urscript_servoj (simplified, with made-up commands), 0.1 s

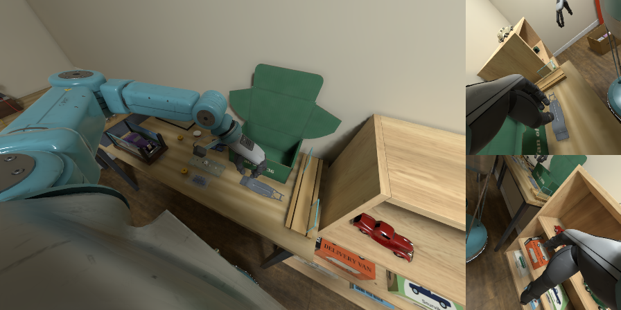R joints -43 27 60 127 89 -83 -59, 200 -440 861, 0 0 -100, 77 64 1, 96, tips 15 -12 123, 21 106 124, 4 106 125. L joints 86 65 -88 131 83 -50 -4, 383 157 935, 0 0 -100, -35 94 0, 16, tips 15 -31 124, 21 -62 125, 4 -62 125. Torso joints 283. Base. Head 35 50. Camera 141 44 1333, 53 37 -77, 57 -82 0
right: servoj([-0.7544, 0.4717, 1.0473, 2.2167, 1.5565, -1.4483, -1.0239])
right: rq_move(0)
right: set_thumb([0.015, -0.012, 0.123])
right: set_index([0.021, 0.106, 0.124])
right: set_middle([0.004, 0.106, 0.125])
left: servoj([1.5091, 1.1383, -1.5355, 2.2883, 1.4463, -0.8690, -0.0723])
left: rq_move(214)
left: set_thumb([0.015, -0.031, 0.124])
left: set_index([0.021, -0.062, 0.125])
left: set_middle([0.004, -0.062, 0.125])
set_torso([0.283])
set_base([0.000, 0.000, 0.0000])
set_head([0.6108, 0.8738])

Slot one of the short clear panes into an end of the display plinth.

right: servoj([-0.7544, 0.4714, 1.0481, 2.2160, 1.5580, -1.4485, -1.0249])
left: servoj([1.5151, 0.9317, -1.5313, 2.2221, 1.3906, -0.9016, 0.0148])
left: set_thumb([0.015, -0.032, 0.125])
set_head([0.6090, 0.8734])
